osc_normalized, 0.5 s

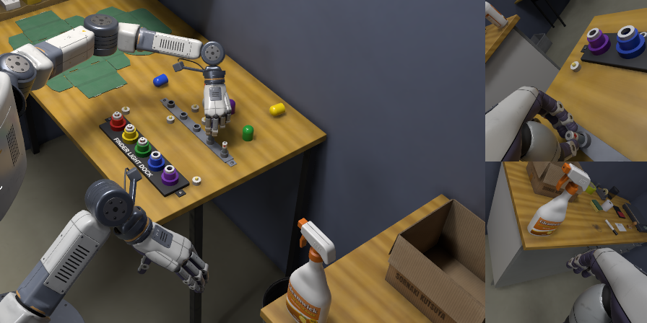R 565 -268 306, 0 0 -100, 100 0 0, 96, tips 15 -12 123, 21 106 124, 4 106 125, -13 107 122, -28 104 102. L 533 455 56, 1 1 -100, -25 97 0, 7, tips 15 -34 124, 24 -56 125, 6 -57 125, -10 -40 65, -22 -39 59. Base. Camera 747 -1085 1393, -5 73 -69, 99 12 5

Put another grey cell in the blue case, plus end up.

[0.000, 0.000, 0.000, 0.000, 0.000, 0.000, -1.00, 0.000, 0.000, 0.000, 0.000, 0.000, 0.000, 0.000, 0.000, 0.000, 0.000, 0.000, 0.000, 0.000, 0.000, 0.000, -0.004, -0.004, 0.106, 0.000, 0.000, 0.000, 1.00, 0.000, -0.024, -0.010, -0.007, 0.022, -0.003, 0.002, 0.020, -0.005, 0.001, 0.000, -0.024, -0.002, -0.001, -0.020, 0.000, 0.000, 0.000]
